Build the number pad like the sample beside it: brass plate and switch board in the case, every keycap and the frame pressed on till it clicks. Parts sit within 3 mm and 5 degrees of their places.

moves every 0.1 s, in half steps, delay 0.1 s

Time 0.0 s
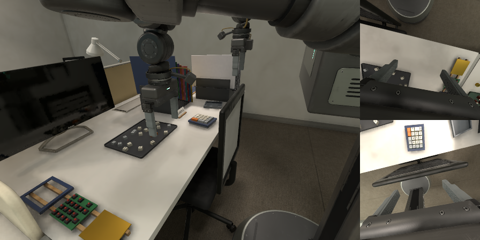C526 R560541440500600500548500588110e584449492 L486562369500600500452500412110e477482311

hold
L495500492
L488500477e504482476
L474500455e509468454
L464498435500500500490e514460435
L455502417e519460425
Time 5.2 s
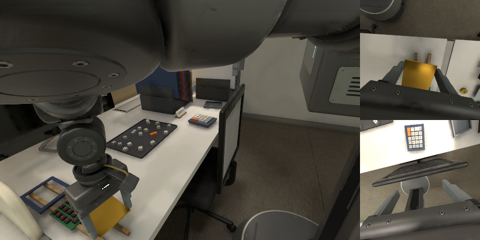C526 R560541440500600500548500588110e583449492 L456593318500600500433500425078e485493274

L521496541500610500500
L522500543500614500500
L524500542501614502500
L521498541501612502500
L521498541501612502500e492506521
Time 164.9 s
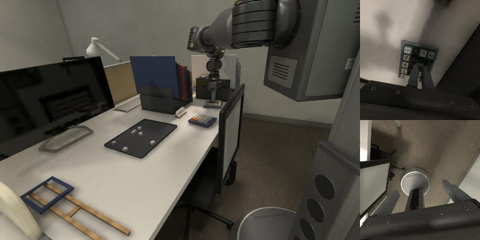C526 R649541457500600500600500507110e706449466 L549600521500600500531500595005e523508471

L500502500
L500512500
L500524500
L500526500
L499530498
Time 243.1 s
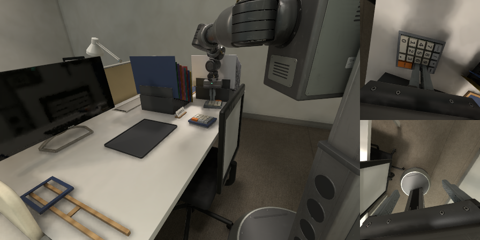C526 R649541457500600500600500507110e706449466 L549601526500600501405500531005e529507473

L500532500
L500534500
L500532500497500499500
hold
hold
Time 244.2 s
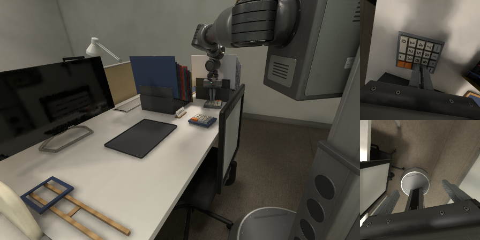C526 R649541458500600500600500507110e706449466 L548599525500600500405500531005e527506473

L439488411498524501500e387472462
L427498395497528499500e376476448
L422500391497530499500
L418502384497530499500
L417500382498530501500
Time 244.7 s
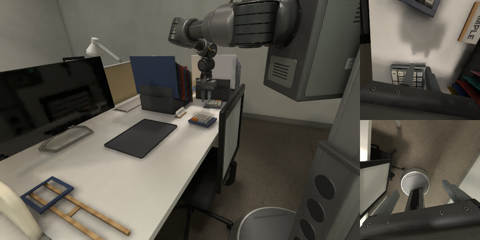C526 R649541458500600500600500507110e706449466 L533596504499600500413500549026e500499462

L417498382498530501500
L415500383498532501500e406486410
L413502384497532502500
L416502388497532502500
L416500388498530501500
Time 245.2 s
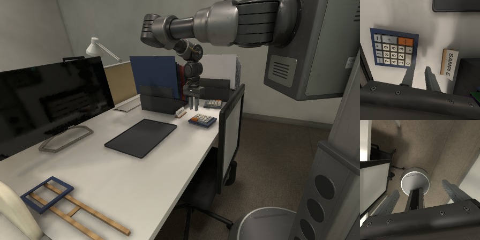C526 R649541457500600500600500507110e706449466 L513596476498600499429499570026e475496441

L413500387498530501500
L411500388498530501500
L412500390498530501500
L411500388498530501500
L409500389498532501500
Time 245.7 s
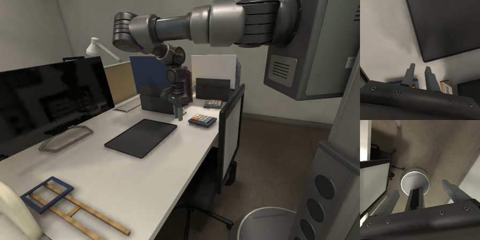C526 R649541457500600500600500507110e706449466 L491596449497600499449499586026e458497411

L411500391498532501500
L412500393499532503500
L409500392499530503500
L408502390499530503500
L406500391499532503500
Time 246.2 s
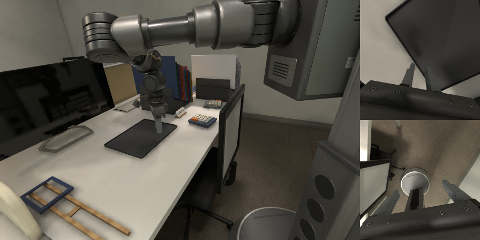C526 R649541457500600500600500507110e706449466 L469596422496600499473499596026e453501372

L407500393498532504500
L405500397499532503500
L404500395499532503500
L405500397499532503500
L405500397499532503500
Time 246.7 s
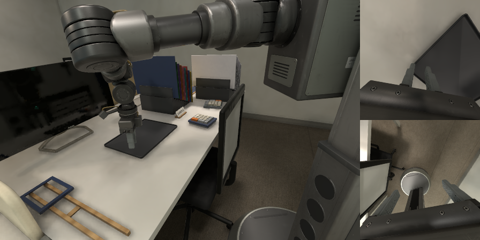C526 R649541457500600500600500507110e706449466 L446596396494600500499500600026e461501343

L403500398499532503500e525488456
L402500401500530504500e515492467
L401500399500530504500e507488481
L401500399501532502500e497486502
L405500404501530502500e490492518
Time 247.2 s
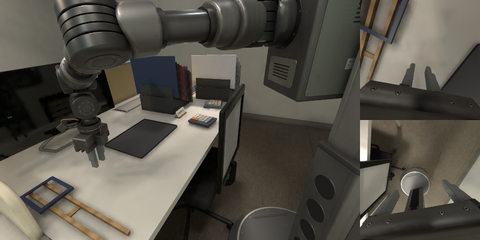C526 R649541457500600500600500507110e706449466 L422597371493600502525500597026e466498333

L414506415499528503500e484502531
L426508431499524503500e483516537
L444510448499518503500e483522534
L463510467501512502500
L478508481
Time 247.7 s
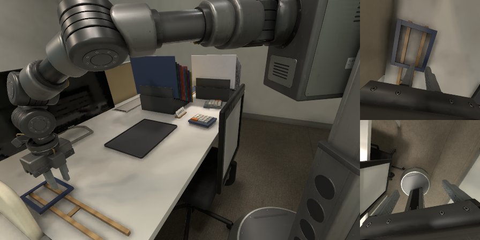C526 R649541457500600500600500507110e706449466 L402598352493600504545499589026e462499340

L492504491498504501500
hold
hold
L500500500
hold
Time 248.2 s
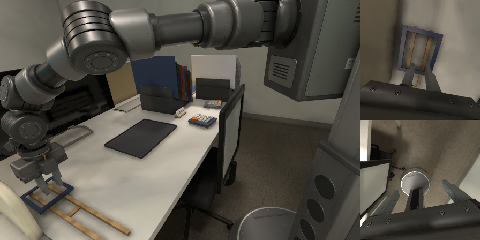C526 R649541457500600500600500507110e706449466 L399599349492600504548500588026e461500342

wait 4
L501498502
hold
hold
hold
L502512499
L503526498
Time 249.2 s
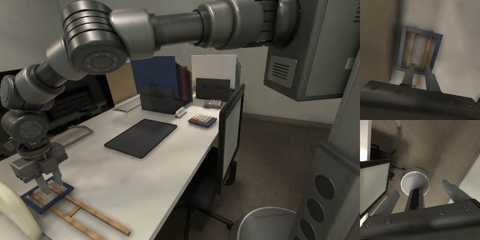C526 R649541457500600500600500507110e706449466 L399599349492600504548500588026e461500342

L506530499
L506526499
L510516496
L514508492
L524502485
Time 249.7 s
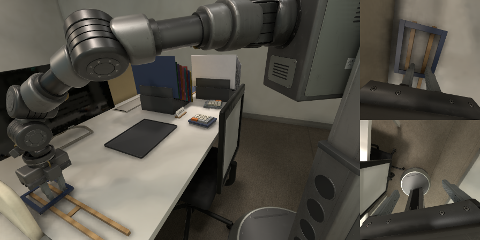C526 R649541457500600500600500507110e706449466 L400605349492600504548500588026e461504342

L535500480
L548498475
L556498469
L568498465e543490426
L573500462e550490426
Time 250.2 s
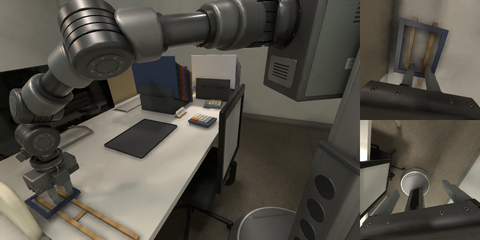C526 R649541457500600500600500507110e706449466 L409605344492600504548500588026e466500331

L576500459
L574500461
L573500462
L566500466
L558500468
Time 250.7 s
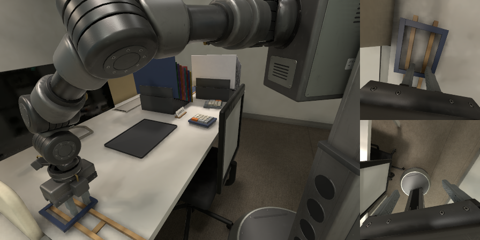C526 R649541457500600500600500507110e706449465 L427605334492600504548500588026e479497315

L546500476
L532500483
L520500490
L505496497
L497492502
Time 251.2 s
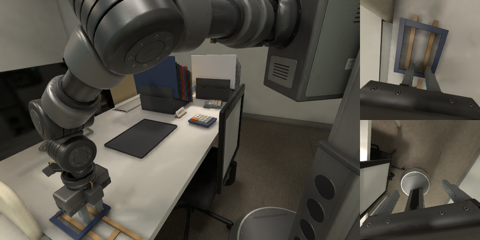C526 R649541457500600500600500507110e706449466 L437605329492600504548500588026e486495308

L489478505500500496500
L480468506499500494540
L467468507495500492540
L456476509494500490540e457494541
L460488508495500492540e461502539
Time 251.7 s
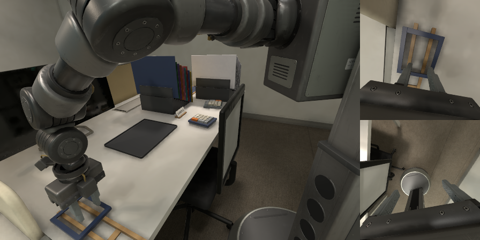C526 R649541457500600500600500507110e706449466 L434600329495600503548500588046e483491311

L473496505497500495540
L489500502498500497535
hold
hold
L500498500
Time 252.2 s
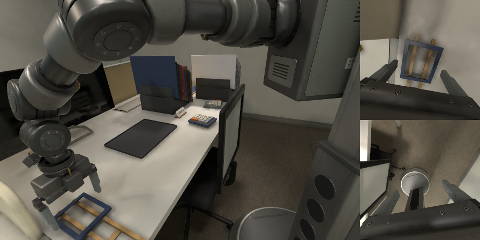C526 R649541457500600500600500507110e706449466 L428598331500600500548500588110e476491318

hold
hold
hold
L500514500
L499528498
L499536498
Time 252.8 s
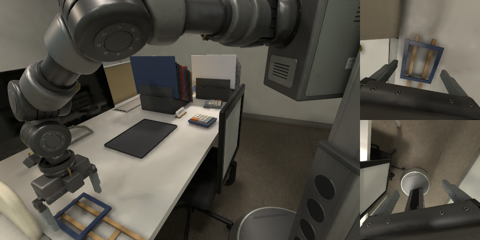C526 R649541457500600500600500507110e706449466 L428599331500600500548500588110e476492318

L499532498
L500522500
L500512500
hold
hold
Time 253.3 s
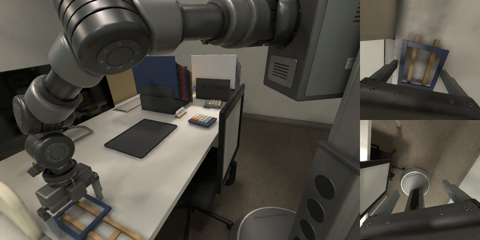C526 R649541457500600500600500507110e706449466 L428605330500600500548500588110e475496319

hold
L500500500500500500482
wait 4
L500498500500500500492
hold
hold
hold
L501476502
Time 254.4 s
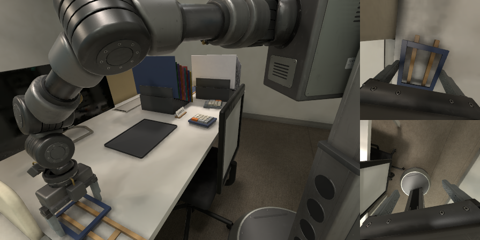C526 R649541457500600500600500507110e706449466 L428605330500600500548500588099e475497319

L504452502
L515442517
L532450536
L552470564500498500500e521478480
L566486586e515496483
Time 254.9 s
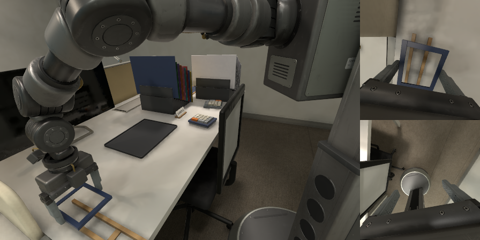C526 R649541457500600500600500507110e706449466 L431596334500600500548500588099e477489317

L578496602500496500500e506504494
L583498611
L589500616502496499500
L588498617502496499500
L587500620e456520551
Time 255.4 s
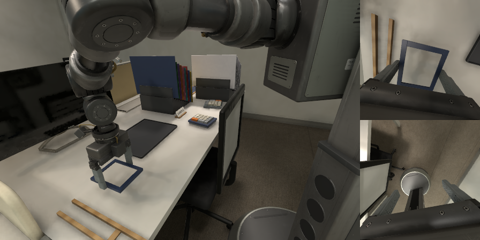C526 R649541457500600500600500507110e706449465 L449594358499600500546501589099e478489317

L586500618499498498500e445522567
L584500620502496499500e439524588
L584500620e435522607
L582500621500496500500e436526627
L582498621499496498500
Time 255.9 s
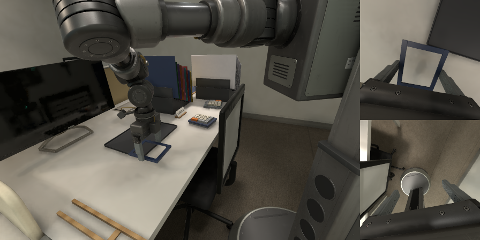C526 R649541457500600500600500507110e706449466 L470594387499600500543500590099e464493335

L581500622499496498500
L580500620500496500500
L580500620500496500500
L579498623502496499500
L579500623502496499500
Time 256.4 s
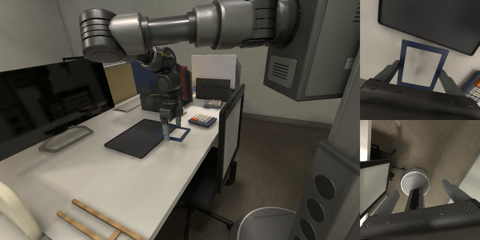C526 R649541457500600500600500507110e706449466 L490594416499600500540501591099e453500376

L577500624500496500500e530514677
L576500625500496500500e545504670
L577498627500496500500e559492662
L575498623500496500500e568486646
L574498626500496500500e576478637
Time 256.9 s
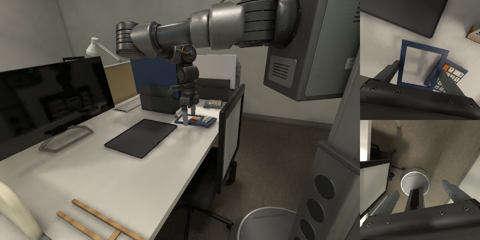C526 R649541458500600500600500507110e706449466 L509595446500600499537501593099e461503419

L571498625e580478620
L571498625502496499500e585486610
L571498628
L571500628502496499500
L569498629
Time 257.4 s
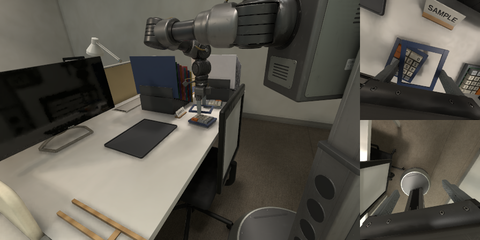C526 R649541457500600500600500507110e706449465 L527594477500600499534501594099e481499448

L568500627501496502500
L564504621501496502500
L557510610
L546518592502498499500
L533522571503498501500
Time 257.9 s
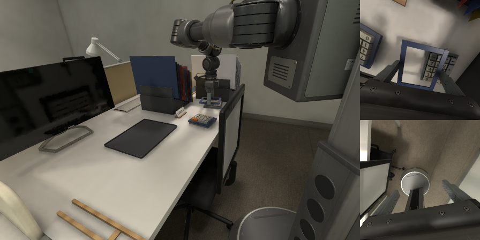C526 R649541458500600500600500507110e706449465 L543595507500600499532501595099e508501466

L520522547
L511516529
L503508512
hold
hold
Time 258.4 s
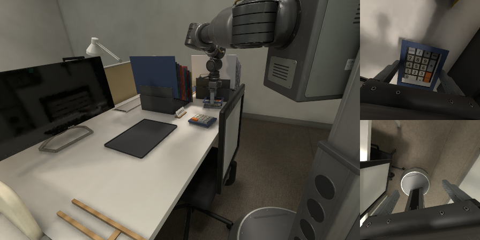C526 R649541458500600500600500507110e706449465 L549599519499600500531500595099e521505471

hold
hold
L500500500
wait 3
L501510497507500503500
L502520496512500504500
